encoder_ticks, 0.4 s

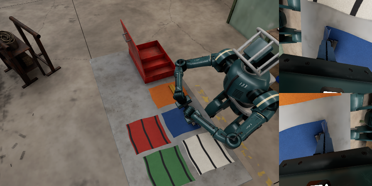R joints 72 27 -82 93 99 -102 -23, 378 -94 45, -45 0 -89, -89 1 45, 2. L joints 71 20 -79 88 97 -103 -20, 377 46 48, -45 -1 -89, 89 -1 -45, 2. Torso joints 340. Base. Camera 987 610 1319, -19 -59 -78, -94 34 -3
2873,2360,1120,3101,3171,884,1788,2,2857,2272,1146,3053,3155,876,1816,2,340,0,0,2048

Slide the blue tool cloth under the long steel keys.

2877,2316,1099,2973,3235,844,1720,3,2879,2231,1101,2923,3239,855,1742,2,339,0,0,2048
